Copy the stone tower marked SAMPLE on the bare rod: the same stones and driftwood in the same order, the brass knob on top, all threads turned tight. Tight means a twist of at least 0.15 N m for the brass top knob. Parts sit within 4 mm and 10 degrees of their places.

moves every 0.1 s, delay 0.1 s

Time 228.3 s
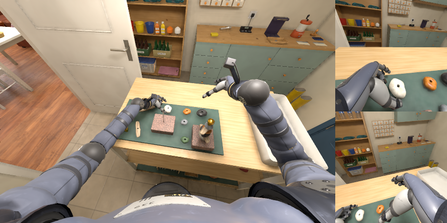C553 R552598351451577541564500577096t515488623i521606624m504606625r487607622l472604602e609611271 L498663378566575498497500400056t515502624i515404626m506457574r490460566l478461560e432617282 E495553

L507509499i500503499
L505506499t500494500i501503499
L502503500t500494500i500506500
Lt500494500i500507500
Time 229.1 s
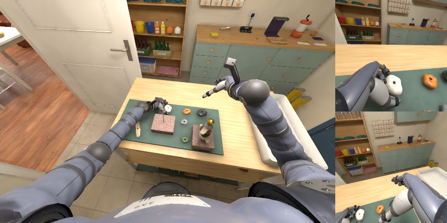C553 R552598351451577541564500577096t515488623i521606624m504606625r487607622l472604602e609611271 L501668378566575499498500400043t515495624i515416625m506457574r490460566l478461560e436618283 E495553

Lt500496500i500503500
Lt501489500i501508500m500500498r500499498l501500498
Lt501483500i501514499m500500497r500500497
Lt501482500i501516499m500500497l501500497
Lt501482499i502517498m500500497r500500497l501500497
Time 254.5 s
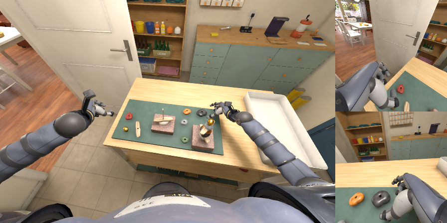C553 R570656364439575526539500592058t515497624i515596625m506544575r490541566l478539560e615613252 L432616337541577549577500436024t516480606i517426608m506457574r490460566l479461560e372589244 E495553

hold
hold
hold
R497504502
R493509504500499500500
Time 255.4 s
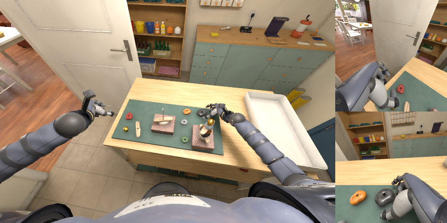C553 R564663366439575525538500593054t515500624i515594626m506544575r490541566l478539560e610617255 L432616337541577549577500436024t516480606i517426608m506457574r490460566l479461560e372589244 E495553

R491510503t500506500i500495500
R494507502t500506500i500495500
R497503501t500506500i500495500
Rt500505500i500495500
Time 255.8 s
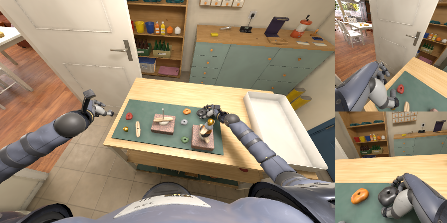C553 R561667368439575525537500593044t515507624i515588625m506544574r490541566l478539560e606620257 L432616337541577549577500436024t516480606i517426608m506457574r490460566l479461560e372589244 E495553

Rt500505500i500495500
R500501500t499500500i500495500
Rt500499500i500495500
Rt500502500i500498500l500500499
Rt500510500i500493500m500500498r500500498l501500498
Rt501516499i501486499m500500497r500500497l501500497
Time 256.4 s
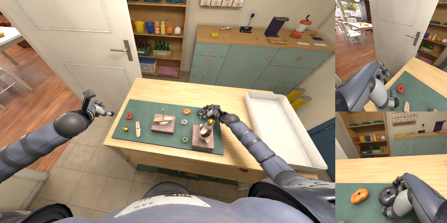C553 R561667368439575525537500593040t515509624i515582626m506543574r490541566l478539560e606620257 L432616337541577549577500436024t516480606i517426608m506457574r490460566l479461560e372589244 E495553

Rt501517499i501484498m500500497
Rt500517499i501483498m500500497r500500497l501500497
Rm500500497r500500497
Rm500500497l501501497
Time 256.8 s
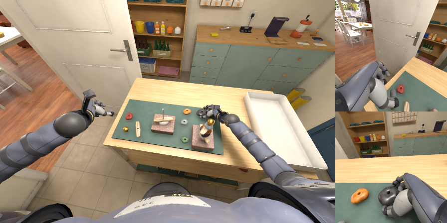C553 R561667368439575525537500593037t515511625i515581626m506544571r490540563l479539556e606620257 L432616337541577549577500436024t516480606i517426608m506457574r490460566l479461560e372589244 E495553

R500499500t501517498m500500497r500500497
R499488500
R497473499m500500497r500501497l500500498
R491456498
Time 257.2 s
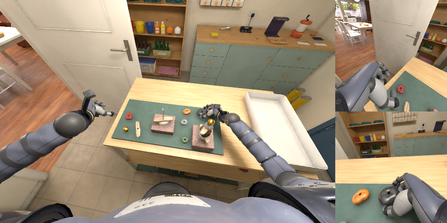C553 R560664367439575525537500593037t515511625i515581625m506544567r490540560l479540554e606620257 L432616337541577549577500436024t516480606i517426608m506457574r490460566l479461560e371589244 E495553

R484446494m500500497r500501497l500500498
R475445490500501500500
R467451488500503500500e490506506
R460458486500505500500m500501498r499501499l500501499e480512508
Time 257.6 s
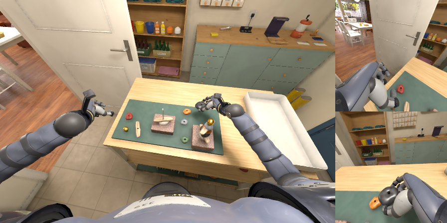C553 R552642364439575526539500592037t515511625i515581625m506544564r490541557l479540552e607619257 L432616337541577549577500436024t516480606i517426608m506457574r490460566l479461560e371589244 E495553

R454463484500507500500e470517511
R450469482500507501500
R448473481500507501500
R446478480500508500500
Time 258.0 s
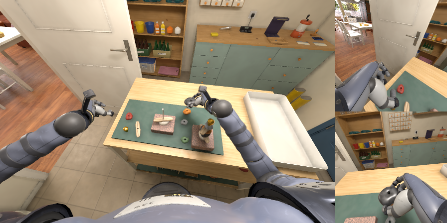C553 R532626357442575532548500588037t515511625i515581625m506545562r490542556l478541551e594626261 L432616337541577549577500436024t516480606i517426608m506457574r490460566l479461560e372589244 E495553

R444482479500508500500
R443485479500507500500e450507516
R445488480500507500500e466497526
R456494484500506500500e479493525
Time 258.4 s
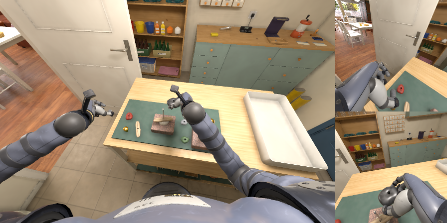C553 R507619348447575539559500581037t515511625i515581625m506545562r490542556l478541551e572632267 L432616337541577549577500436024t516480606i517426608m506457574r490460566l479461560e372589244 E495553

R471500489500504500500e482497513 L501500500
R485502494
hold
hold
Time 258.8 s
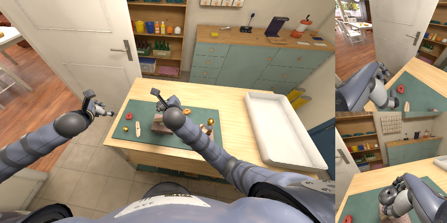C553 R496618344449575542563499577037t515511625i515581625m506545562r490542556l478541551e563630274 L432616337541577549577500436024t516480606i517426608m506457574r490460566l479461560e372589244 E495553

hold
R501503500
R500507500
R500508500
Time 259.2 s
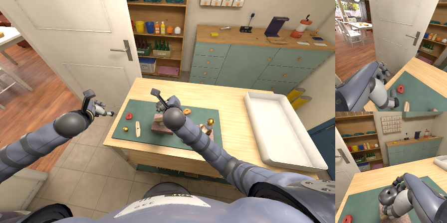C553 R496619344449575542563500578037t515511625i515581625m506545562r490542556l478541551e564630273 L432616337541577549577500436024t516480606i517426608m506457574r490460566l479461560e372589244 E495553

R500507500
R500507500
R501508499
R501511499
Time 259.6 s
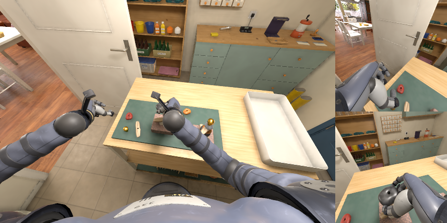C553 R496623345449575542563500578037t515511625i515581625m506545562r490542556l478541551e565631271 L432616337541577549577500436024t516480606i517426608m506457574r490460566l479461560e372589244 E495553

R500515500e507500496
R500527500e514500496
R500538500e515502490
R501536499e510503488
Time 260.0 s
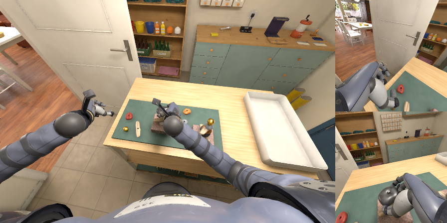C553 R496633345449575542563500578037t515511625i515581625m506545562r490542556l478541551e568631269 L432616337541577549577500436024t516480606i517426608m506457574r490460566l479461560e372589244 E495553

R500528499e506502490
R500519499
R501511499
R501507500
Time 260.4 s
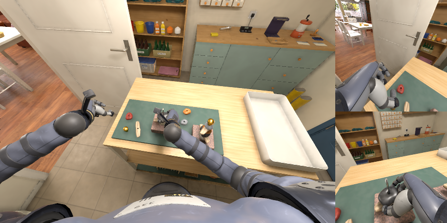C553 R496645344449575542563500578037t515511625i515581625m506545562r490542556l478541551e571632265 L432616337541577549577500436024t516480606i517426608m506457574r490460566l479461560e372589244 E495553

R500505500t501512499i502487499r500501500l500501500
R500501500t500504500i500496500
Rt500499500i500501500r500499500l500499500
R500499500t500498500i500502500r500499500l500499500
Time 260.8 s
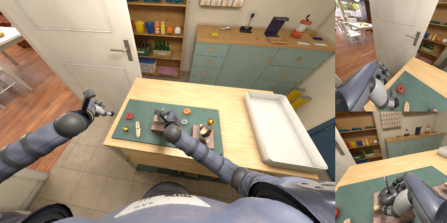C553 R496646345449575542563500578038t515510625i515582626m506545562r490543556l478542551e572633264 L432616337541577549577500436024t516480606i517426608m506457574r490460566l479461560e372589244 E495553

Rt500497500i500503500
Rt500496500i500504500
Rt500495500i500506500m500499505r500500503l501499503
Ri500504500m500499506r500499503
R501498499m500501507r500499507l501499506
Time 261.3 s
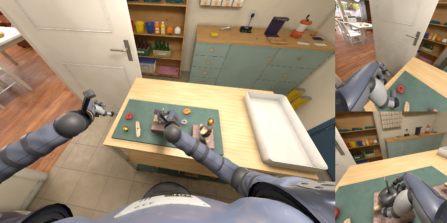C553 R496646345449575542563500578046t515505625i515588626m506544565r490541558l478540552e572633264 L432616337541577549577500436024t516480606i517426608m506457574r490460566l479461560e372589244 E495553

R506490496m500500506
R513481494499498500500m500500505l501499503
R526473498499489498500m500499504r500500502l500500502e536488510
R538470506499479495500r500500502l500500502e560475518
